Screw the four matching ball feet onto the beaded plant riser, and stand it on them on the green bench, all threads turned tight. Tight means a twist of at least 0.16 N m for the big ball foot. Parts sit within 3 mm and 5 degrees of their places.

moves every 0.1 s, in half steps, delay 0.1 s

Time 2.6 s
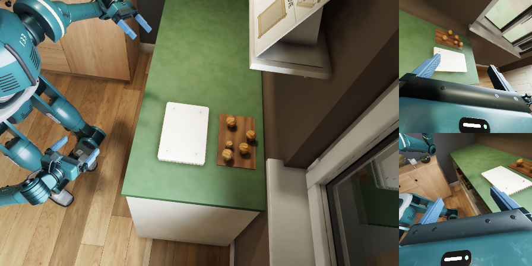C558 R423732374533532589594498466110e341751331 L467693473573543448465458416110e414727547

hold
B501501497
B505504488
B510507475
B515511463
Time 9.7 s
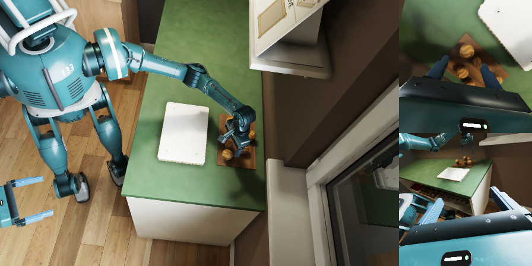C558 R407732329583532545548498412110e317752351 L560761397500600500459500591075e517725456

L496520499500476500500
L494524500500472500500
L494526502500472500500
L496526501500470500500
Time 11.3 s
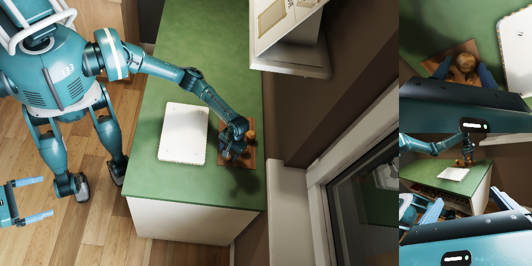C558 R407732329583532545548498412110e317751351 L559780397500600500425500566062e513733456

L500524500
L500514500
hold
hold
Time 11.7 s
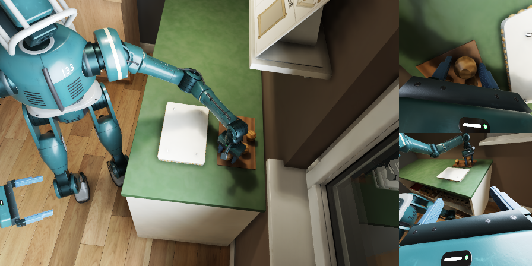C558 R407732329583532545548498412110e317751351 L559783397500600500425500566062e512734456

L500498500500498500471
hold
hold
hold
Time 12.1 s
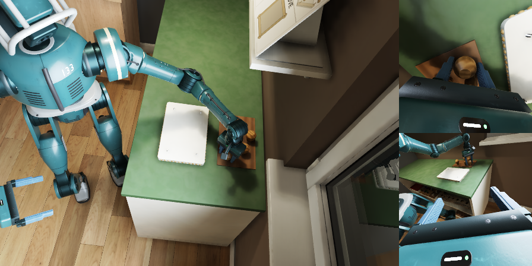C558 R407732329583532545548498412110e317751351 L559783397500600500424500565045e513734456

hold
hold
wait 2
L500468500499500498500
L497434499497500497500
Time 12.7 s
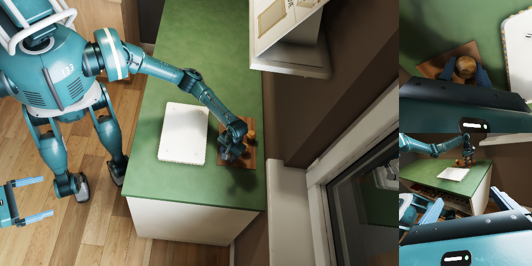C558 R407732329583532545548498412110e317751351 L559781397500600500424500565044e513734457

L481416500494500487500
L458424501489500478500
L429452502488500475500
L406480501486500475500
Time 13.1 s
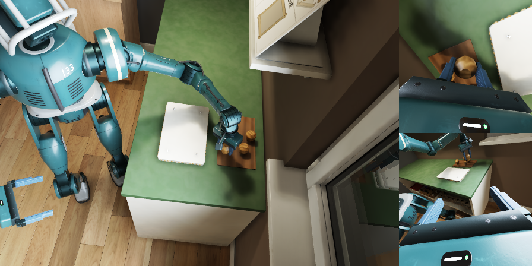C558 R407732329583532545548498412110e317751351 L551766397514599493425516565044e513730468

L395496501484500478500
L392498504484498484500
L388502505494498502500
L387504508504498520500e496502508
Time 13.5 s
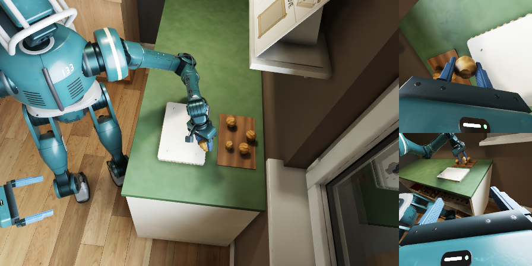C558 R407732329583532545548498412110e317751351 L528765398525596484427529562044e506736478

L385504508513498527500e523462499
L386504512517500526500e530452490
L394504511516500524500e530458482
L411508510514498523500e518480479
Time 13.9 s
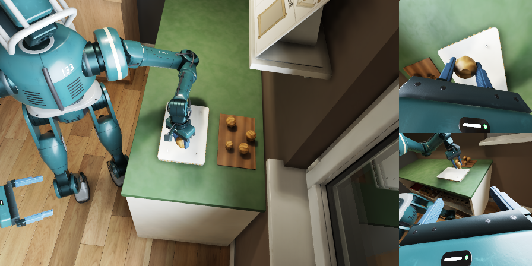C558 R407732329583532545548498412110e317751351 L505766400509599494424510564044e511728476

L435518507512498517500
L459526503508500510500
L480522502504500505500
hold
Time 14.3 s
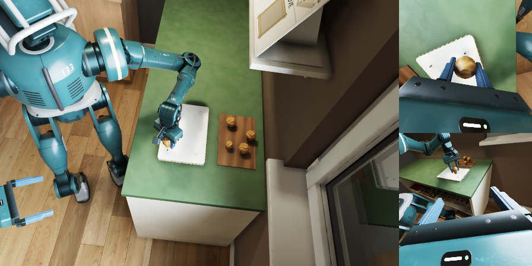C558 R407732329583532545548498412110e317751351 L495770401500600500423500563044e511730473

hold
hold
L504514492
L506528487
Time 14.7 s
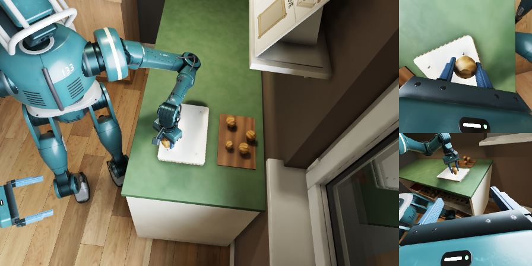C558 R407732329583532545548498412110e317751351 L495771401500600500423500563044e511730473

L505532490
L501526497
L500514500
hold
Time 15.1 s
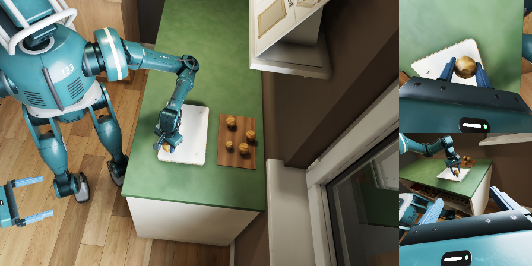C558 R407732329583532545548498412110e317751351 L496776399500600500423500563044e510732472

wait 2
L500502500
L500506500
L498510501
L499510503
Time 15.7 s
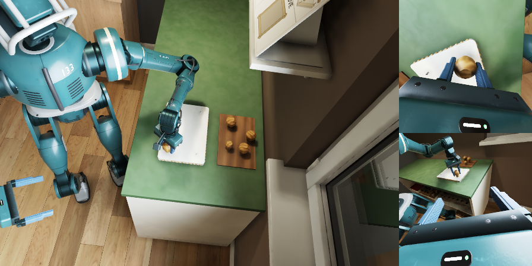C558 R407732329583532545548498412110e317751351 L496777399500600500423500563044e509733473

L500506500
hold
hold
hold
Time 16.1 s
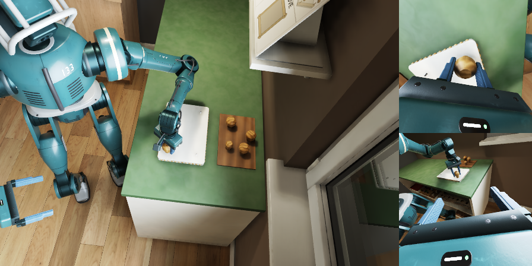C558 R407732329583532545548498412110e317751351 L496779400500600500423500563044e509733473

L500502500
L500506500498508501500
L500506500498546501500
L500504500500588500500
L500504500500610500500
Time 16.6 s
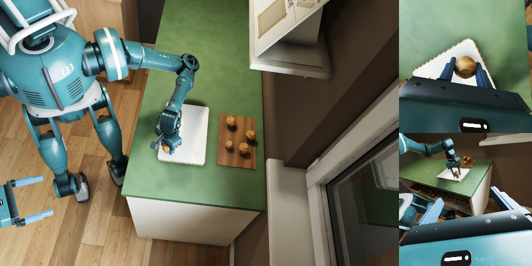C558 R407732329583532545548498412110e317751351 L496779400500600500446500584044e511730473

L500504500500616500500
L500504500500616500500
L500504500500616500500
L500504500497616499500
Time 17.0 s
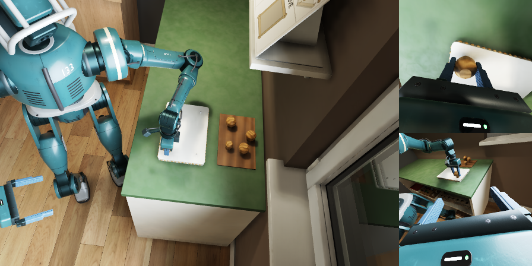C558 R407732329583532545548498412110e317751351 L496779400500600501526500597044e513724473

L500504500497616499500
L499504498498618501500
L499504498498616501500
L499504498498616501500
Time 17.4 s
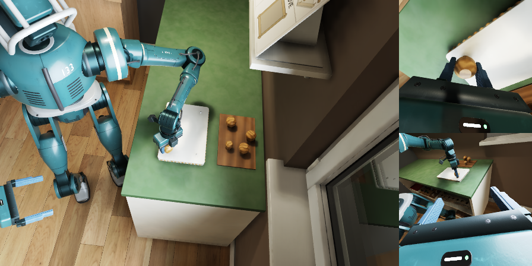C558 R407732329583532545548498412110e317751351 L496779400500600500589499546044e515720472

L499504498498616501500
L497504499498616501500
L497504499498616501500
L497504499498616501500
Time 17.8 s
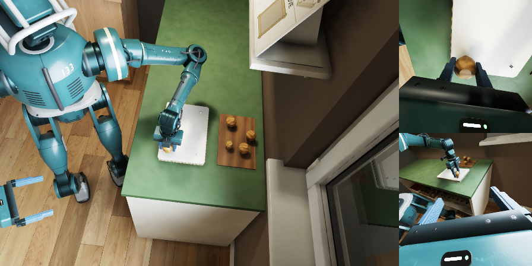C558 R407732329583532545548498412110e317751351 L496779400500600500593500464044e516717472

L497504499500614500500
L497504499500614500500
L497504499498608501518
L496504499498568501500
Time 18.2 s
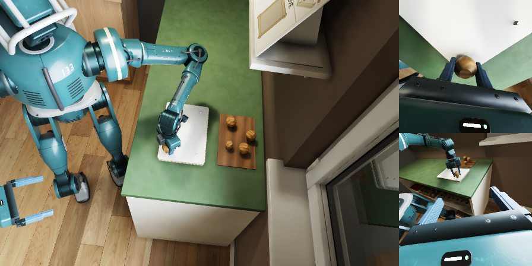C558 R407732329583532545548498412110e317751351 L496779400500600500539500408046e517715471

L497504499500528500500
L500500500
L502500499500494500500
L500500500500456500500
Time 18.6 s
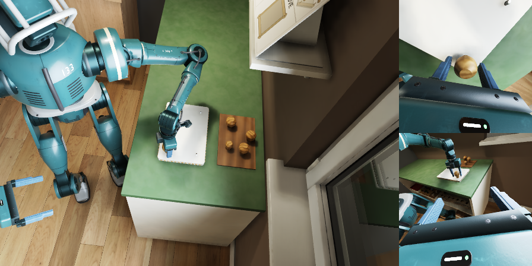C558 R407732329583532545548498412110e317751351 L496779400500600500528500404062e517716471

L500500500500416500500
L500500500500398500500
L500500500501392502500
L500500500503392501500
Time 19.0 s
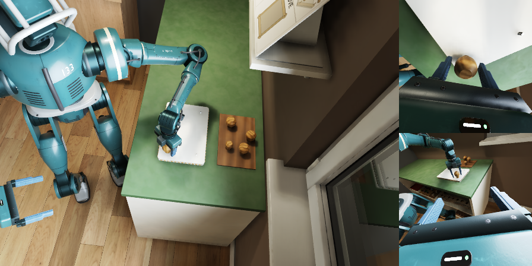C558 R407732329583532545548498412110e317751351 L496779400500600500582500443062e516716472

L500494500502400499500
L500470500500434500500
L500444500497470499500
L504432499493480492500
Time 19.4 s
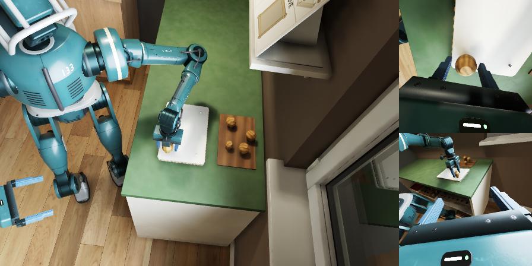C558 R407732329583532545548498412110e317751351 L496773399500600499599499490062e517715472

L508436499489476487500
L521442499487472485500
L535450499485470486500
L551468500485470486500
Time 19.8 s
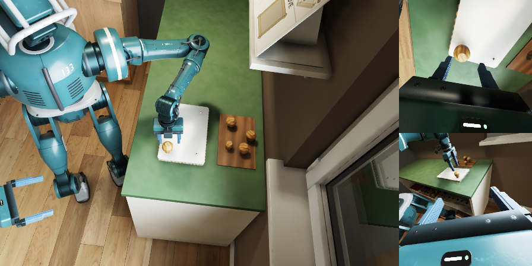C558 R407732329583532545548498412110e317751351 L500761399512599491599489510062e518701475

L561484501484470484500
L568494503482470485500
L570498502482470485500
L568498503483470487500
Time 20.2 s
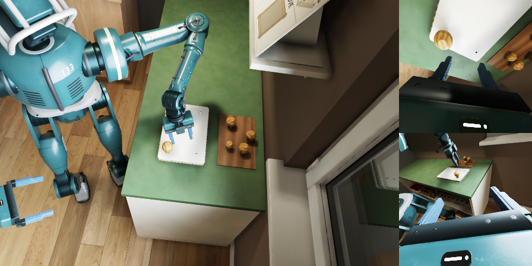C558 R407732329583532545548498412110e317751351 L514758400526595483592481534062e515682478

L568500503481470487500
L569498505482470489500
L566498504484468490500
L566500504485466494500
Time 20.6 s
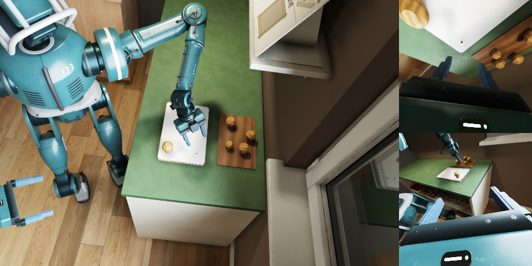C558 R407732329583532545548498412110e317751351 L529758400538590478580480556062e513677480

L566500504487466500500
L565500506489466504500
L563500507490464508500
L563500507490464509500
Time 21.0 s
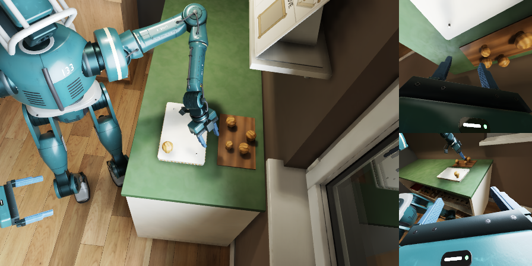C558 R407732329583532545548498412110e317751351 L542758402541589481564487576062e513678481

L563500507491466511500
L563500507492466515500
L561500505495468516500
L563502507497468518500
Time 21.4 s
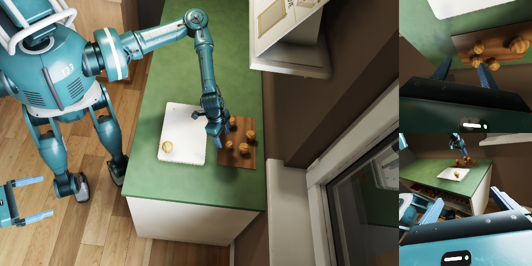C558 R407732329583532545548498412110e317751351 L556758403536592485543498590062e515685479

L563502507497470518500
L561500505498470520500
L561500507501468521500
L561508507503470522500
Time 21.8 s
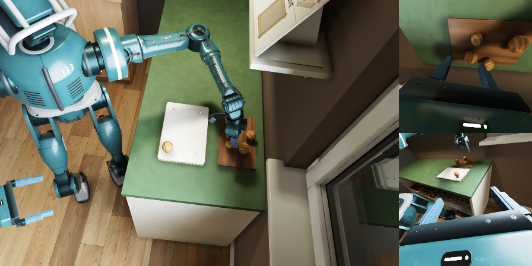C558 R407732329583532545548498412110e317751351 L569758405524597491521504598062e518702474

L555518507505472522500
L540534506506474523500
L525548505507476523500
L511554503506480519500
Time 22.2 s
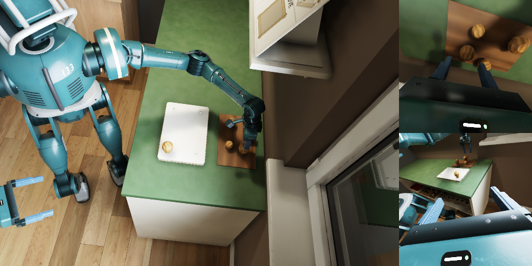C558 R407732329583532545548498412110e317751351 L577765406506600498502502600062e519717459

L504546501504486513500
L501526502504492505500
L500508500
hold
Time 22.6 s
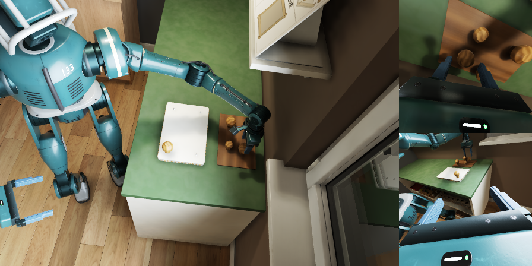C558 R407732329583532545548498412110e317751351 L577772406500600500495500600062e519720453

hold
L503518501
L503536501
L502544499
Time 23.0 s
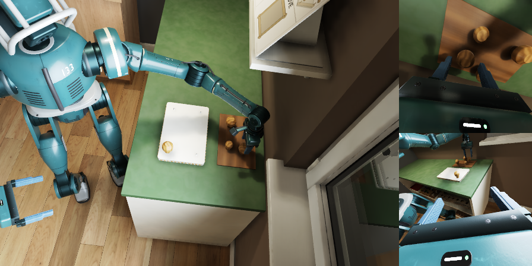C558 R407732329583532545548498412110e317751351 L577775406500600500495500600062e518721453

L502540499
L500532500
L500526500
L500514500
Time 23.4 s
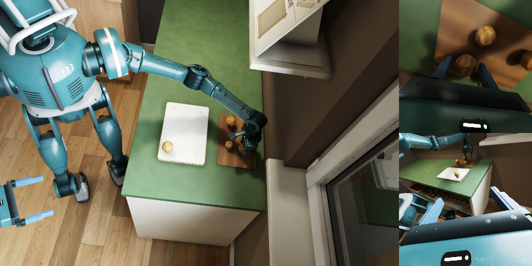C558 R407732329583532545548498412110e317751351 L577783406500600500495500600062e518724452

hold
hold
L501500502500500500471
hold
hold
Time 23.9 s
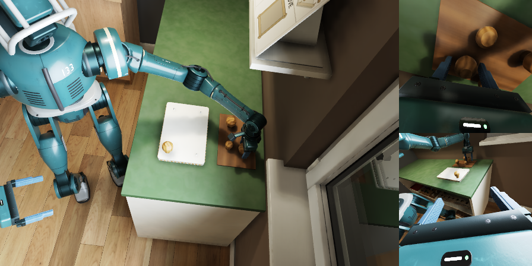C558 R407732329583532545548498412110e317751351 L577783406500600500495500600055e518724452

hold
hold
hold
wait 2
L500470500500498500500
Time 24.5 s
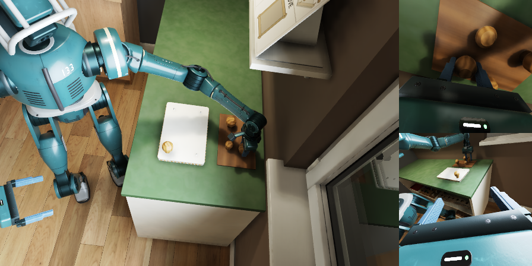C558 R407732329583532545548498412110e317751351 L577783406500600500495500600044e518724452

L499442498497494499500
L499430498495484491500
L492442496494476487500
L480452496494470487500
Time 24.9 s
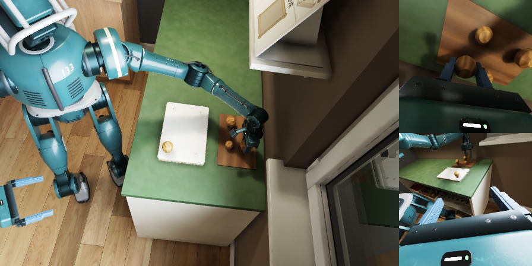C558 R407732329583532545548498412110e317751351 L577772406505600498487502599044e518720458

L466464492492466490500
L453478490491464492500e497470554
L446492488490466495500
L444498489491466497500
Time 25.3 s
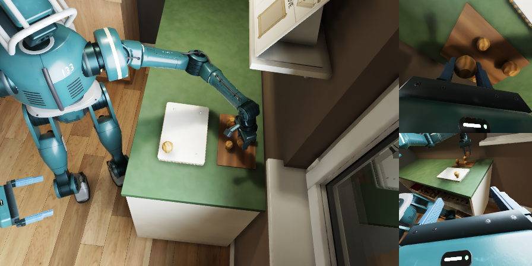C558 R407732329583532545548498412110e317751351 L570766404513599495463509593044e518714469

L444500489491464499500
L444500489492464501500
L442500490492464502500
L440500490493464504500
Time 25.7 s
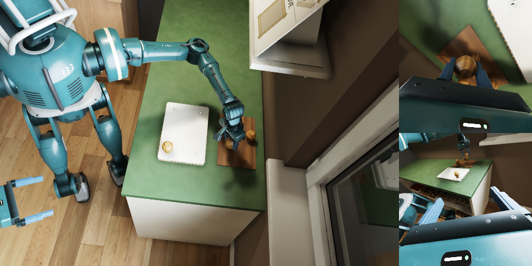C558 R407732329583532545548498412110e317751351 L558766402517598493441516579044e517707475

L442500490494464506500
L442500491495464510500
L442500491497464511500
L441500492500466513500
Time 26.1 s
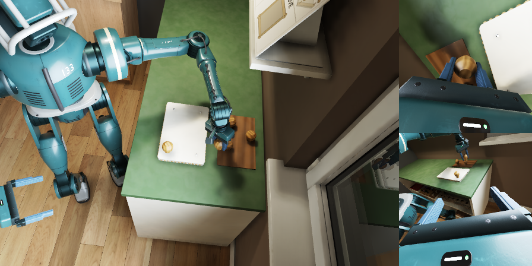C558 R407732329583532545548498412110e317751351 L546766400514599493422515561044e517703476

L440500490502466512500
L441504492504466513500
L443508493505468515500
L454518494504476513500
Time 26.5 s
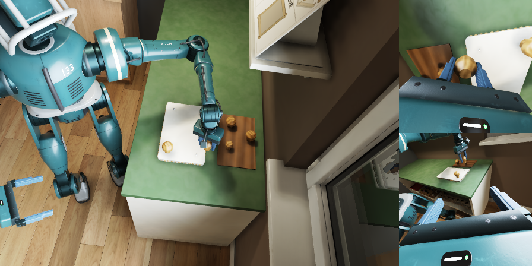C558 R407732329583532545548498412110e317751351 L533766398506600497408507539044e517711473

L469524495503482510500
L482520497504490505500
hold
L500500500
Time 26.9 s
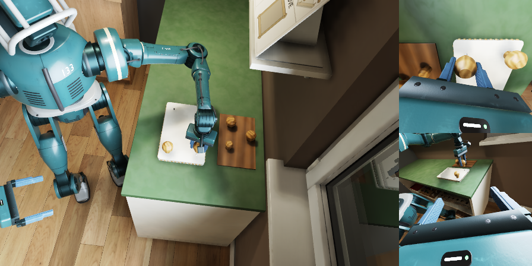C558 R407732329583532545548498412110e317751351 L527770397500600500404500529044e516716472

hold
hold
hold
L500516500
L499530503
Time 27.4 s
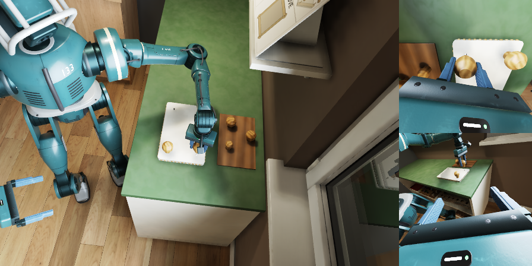C558 R407732329583532545548498412110e317751351 L527770397500600500404500529044e516716472

L499532503
L500522500
hold
L500504500
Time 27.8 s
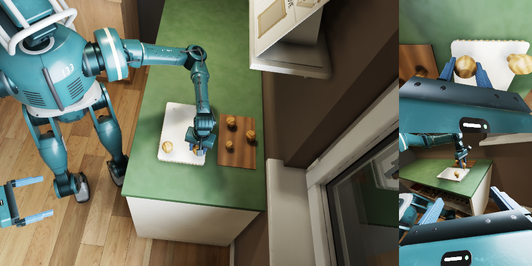C558 R407732329583532545548498412110e317751351 L527776398500600500404500529044e516718472

L500500500
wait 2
L500502500
L499506498
L499510498
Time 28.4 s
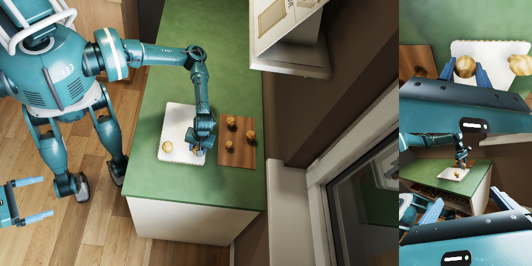C558 R407732329583532545548498412110e317751351 L527777398500600500404500529044e516718472

L499510498
hold
hold
hold
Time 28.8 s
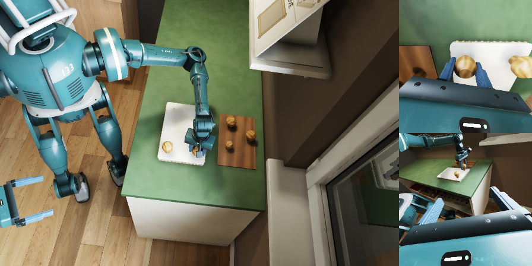C558 R407732329583532545548498412110e317751351 L527778398500600501404500529044e516719472

L500500500
hold
L500504500
L500506500498508501500
L500506500498546501500
L500502500501588502500
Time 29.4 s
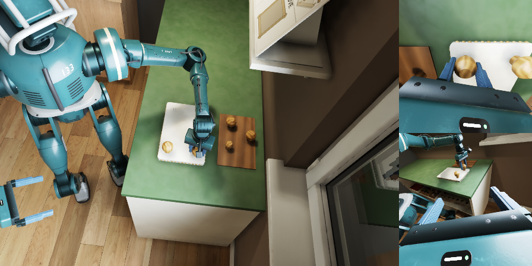C558 R407732329583532545548498412110e317751351 L527779398500600500406500534044e516719472

L500502500500610500500
L500502500500614500500
L500502500500616500500
L500502500500614500500
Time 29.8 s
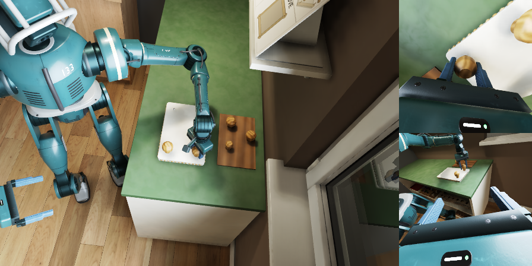C558 R407732329583532545548498412110e317751351 L527779397500600500458500591044e516717472

L500502500500614500500
L500502500499614498500
L500502500499614498500
L500502500498616501500
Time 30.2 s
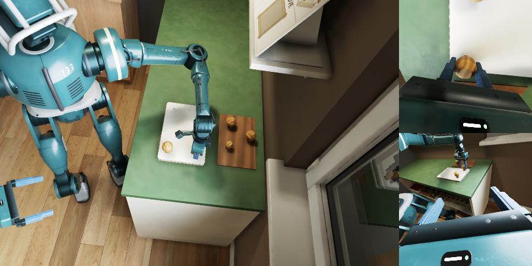C558 R407732329583532545548498412110e317751351 L527779397500600500539500592044e517715471

L498502501500614500500
L498502501498614501500
L500502500498614501500
L500502500500614500500
